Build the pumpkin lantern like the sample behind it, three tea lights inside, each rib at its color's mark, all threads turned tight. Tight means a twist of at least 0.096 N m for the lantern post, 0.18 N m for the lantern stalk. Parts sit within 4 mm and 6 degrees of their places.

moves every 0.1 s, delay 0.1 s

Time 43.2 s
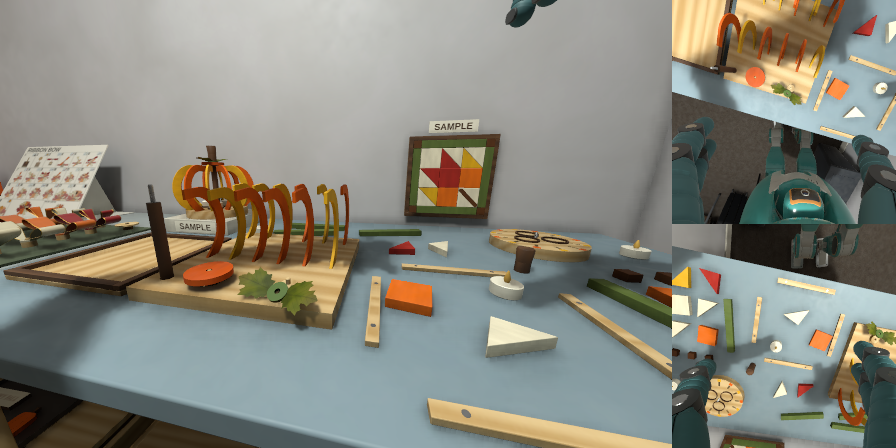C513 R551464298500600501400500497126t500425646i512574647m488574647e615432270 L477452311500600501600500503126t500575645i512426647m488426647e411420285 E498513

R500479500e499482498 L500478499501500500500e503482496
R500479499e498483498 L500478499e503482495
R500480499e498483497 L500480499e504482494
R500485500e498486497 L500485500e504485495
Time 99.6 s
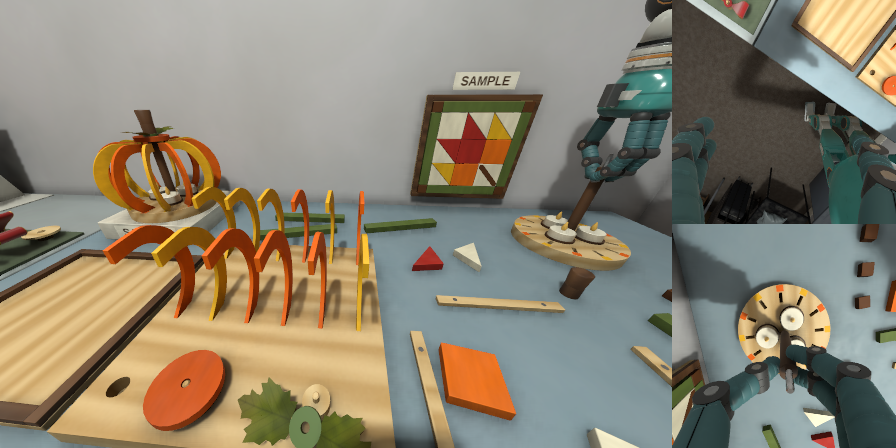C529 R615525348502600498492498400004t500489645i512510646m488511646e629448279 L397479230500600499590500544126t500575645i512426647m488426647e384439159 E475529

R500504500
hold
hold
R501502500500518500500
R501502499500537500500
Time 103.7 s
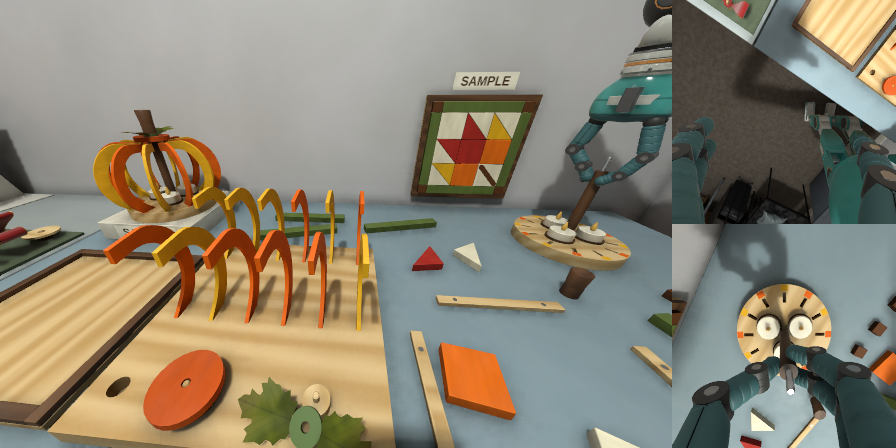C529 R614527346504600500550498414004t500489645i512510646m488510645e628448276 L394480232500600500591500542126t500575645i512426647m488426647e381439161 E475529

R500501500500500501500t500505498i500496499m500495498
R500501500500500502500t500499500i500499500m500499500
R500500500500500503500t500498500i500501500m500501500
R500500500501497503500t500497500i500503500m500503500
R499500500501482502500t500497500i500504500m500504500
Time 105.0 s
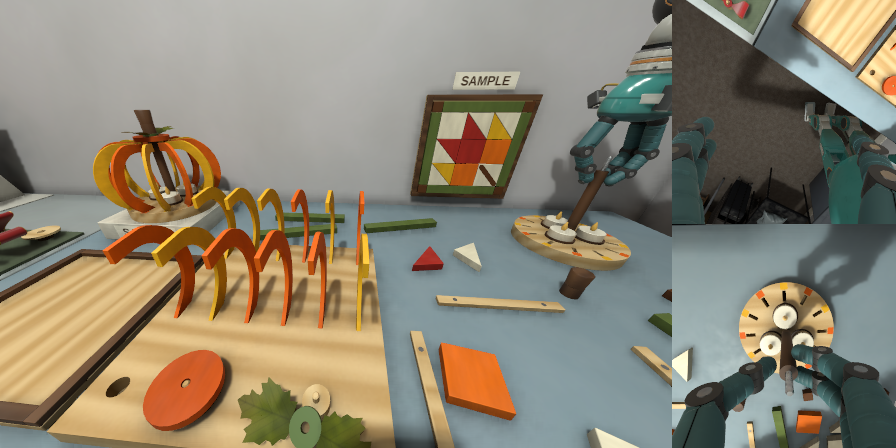C529 R613526345500600500599500511014t500484645i512515646m488515646e628447275 L394480232500600500591500542126t500575645i512426647m488426647e380439161 E475529

R500500499499457500500
R500500500499457500500
R501500500500456500500
R501500499500457500500
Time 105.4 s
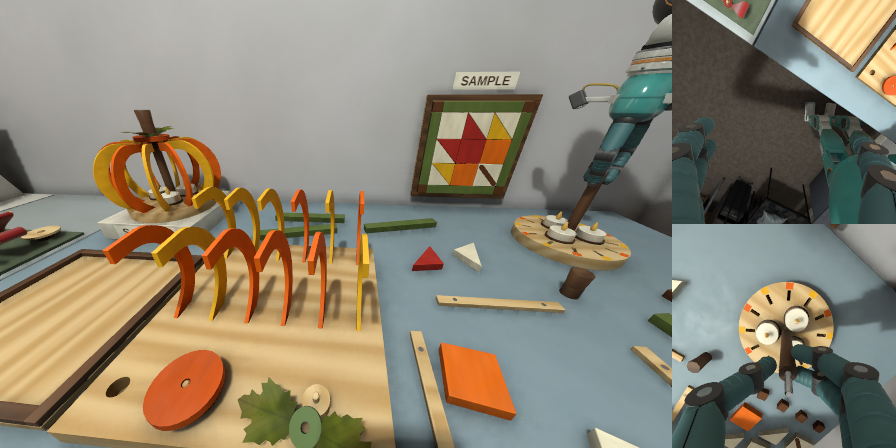C529 R614526345500600500572500569013t500484645i512515646m488515646e628447275 L394480232500600499591500542126t500575645i512426647m488426647e380439161 E475529

R501500499500457500500
R501500500500457500500t500499500i500501500m500501500
R501500500500457500500
R501500500500457500500t500498500m500502500
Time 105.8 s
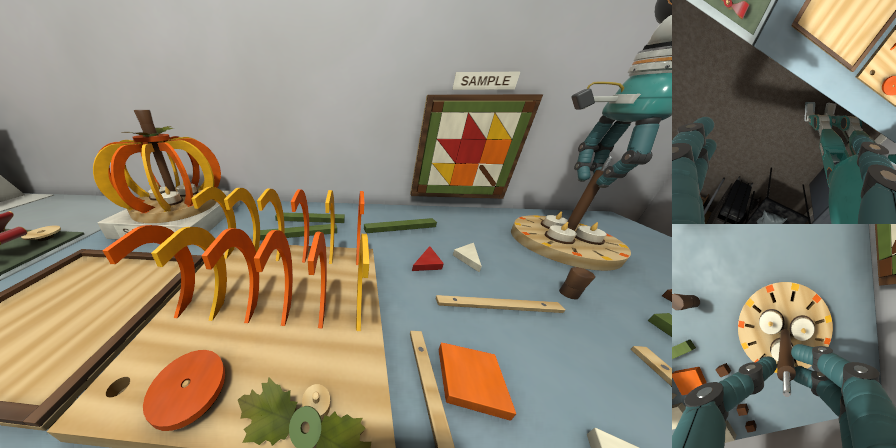C529 R614526344500600500516500599014t500484645i512516646m488515646e628447275 L394480232500600499591500542126t500575645i512426647m488426647e380439161 E475529

R501501500499456500500i500501500
R501500500499457500500m500502501
R500500500500457500500t500499501m500501501
R500500500500457500500
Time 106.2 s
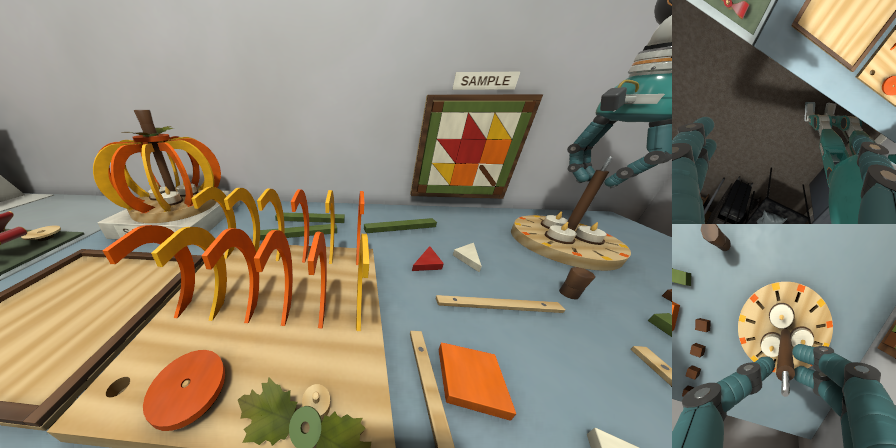C529 R614526344500600500453500588017t500482645i512517646m488517646e628447275 L394480232500600499591500542126t500575645i512426647m488426647e380439161 E475529

R501500501500456500500
R501500501500457500500
R500500501500457500500
R500500501499456500500
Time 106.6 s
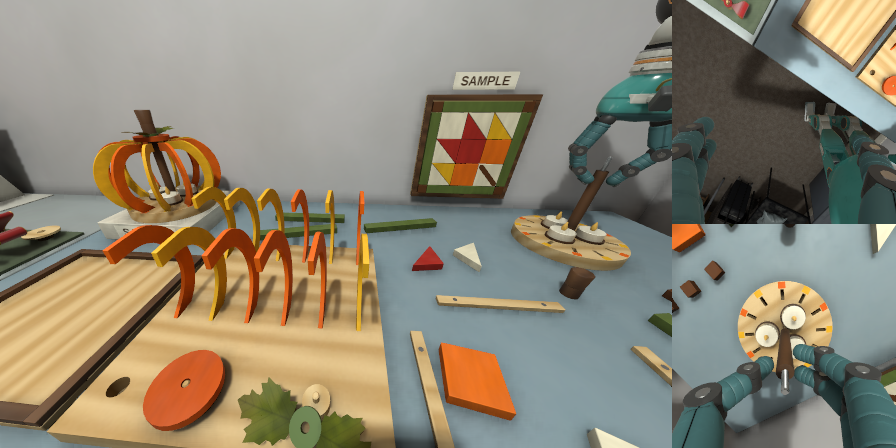C529 R615526345501600500409500541018t500482646i512517646m488517647e628447275 L394480232500600499591500542126t500575645i512426647m488426647e380439161 E475529

R500501501499457500500
R500501501500457500500
R501500500500457500500
R500499500500457500500
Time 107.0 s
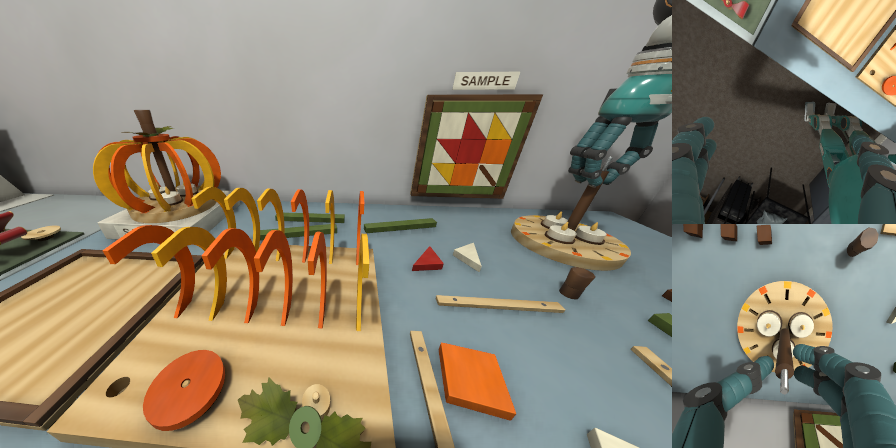C529 R615526348501600500403501475018t500482646i512517646m488517647e630447278 L397479231500600499590500544126t500575645i512426647m488426647e384439159 E475529

R499499501500457500500
R499500501500457500500
R500501501500457500500
R500500501500456500500
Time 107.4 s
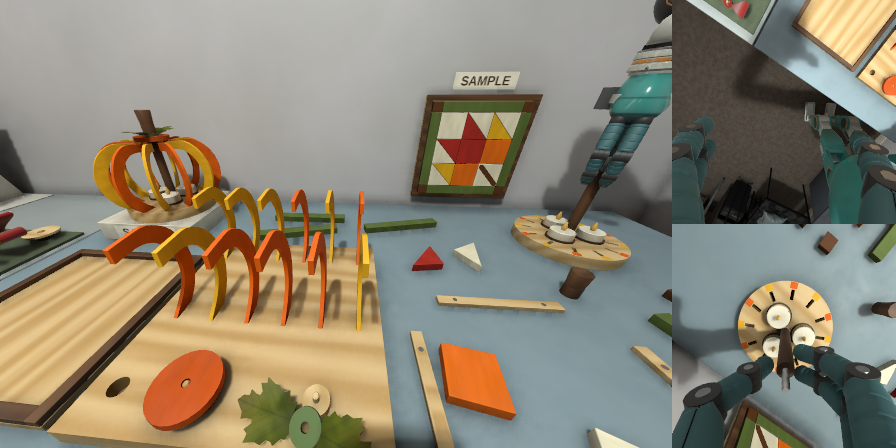C529 R614526345500600501436501423018t500482646i512517646m488517647e628447275 L394480232500600499591500542126t500575645i512426647m488426647e380439161 E475529

R499500500500456500500
R499500500499457500500
R499500500499460500500
R499500500500475500500
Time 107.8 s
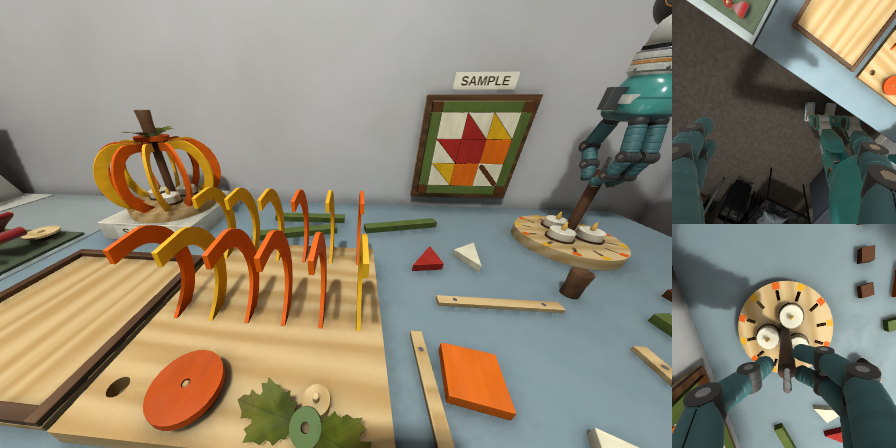C529 R614526348500600500497500400018t500482646i512517646m488517647e630448278 L397479230500600499590500544126t500575645i512426647m488426647e384439159 E475529

R500500500500490500500
hold
hold
Rt500505500i500496500m500496500
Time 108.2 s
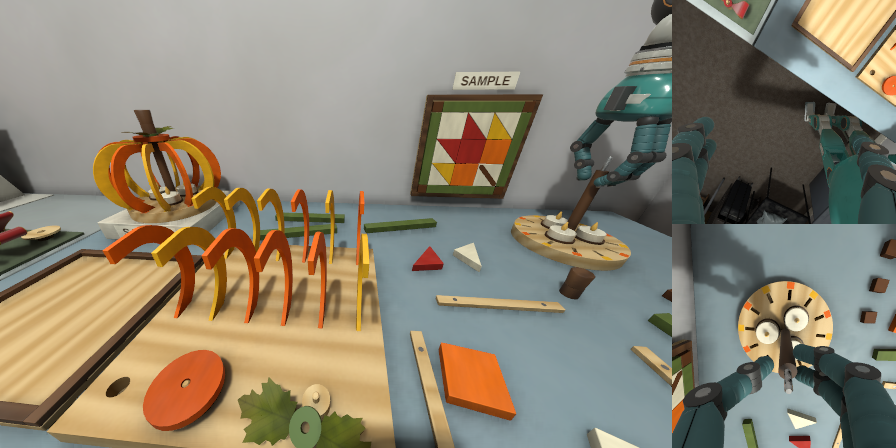C529 R614526348500600500513500401018t500482646i512517646m488517647e630448278 L397479231500600499590500544126t500575645i512426647m488426647e384439159 E475529

R500500499t500506500i500495500m500495500
Rt500506500m500495500
Rt500502500i500499500m500499500
Rt500507497i500495498m500495498
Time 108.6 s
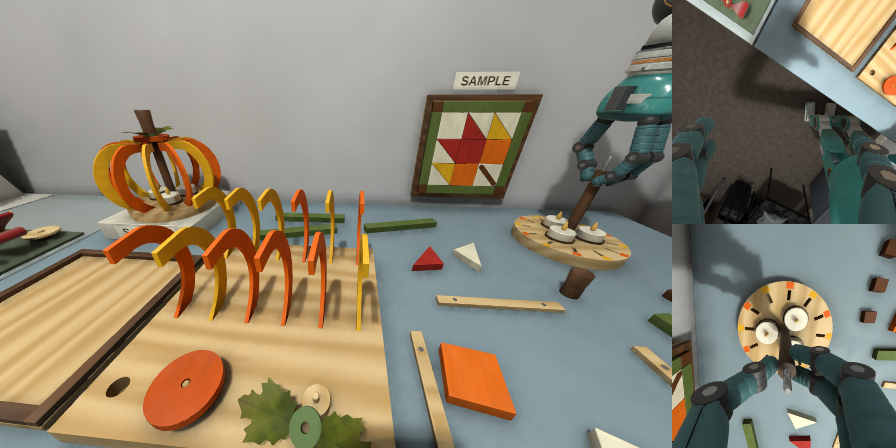C529 R614526348500600500512500401009t500487646i512513647m488512647e630447278 L397479230500600499590500544126t500575645i512426647m488426647e384439159 E475529

R500501500500503500500t500511495i500492497m500493497
R500501500500518500500t500508496i500494498m500495498
R501502500500535500500t500508496i500493497m500496498
R501502499500542500500t500510496i500492497m500495498
